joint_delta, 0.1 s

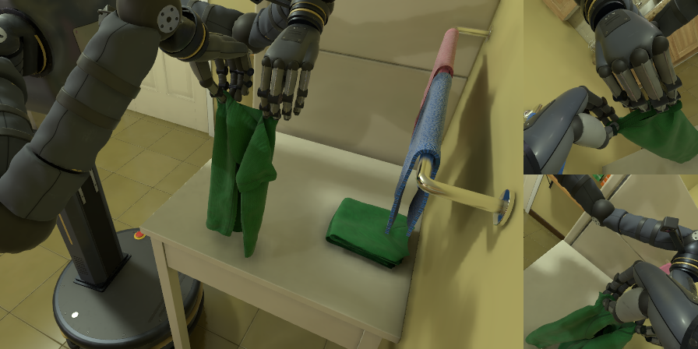R joints 64 41 -28 112 98 -88 -20, 463 -122 1144, 14 20 -97, 13 97 22, 0, tips 15 42 122, 21 56 125, 4 54 125, -12 50 122, -27 52 109. L joints 82 -1 -46 61 90 -83 -36, 557 -135 1141, -2 -22 -98, 7 97 -22, 0, tips 16 -44 122, 21 -58 125, 4 -57 124, -12 -54 122, -27 -56 110. Torso joints 683. Base. Camera 699 -655 1422, -23 76 -61, 95 32 4

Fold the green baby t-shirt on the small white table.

R493519520497521495489500t501512495i499490496m500497499r500500500l500500500 L523495463482538534500500t501492497i499508497m500502499l500500500 T499 B500500500
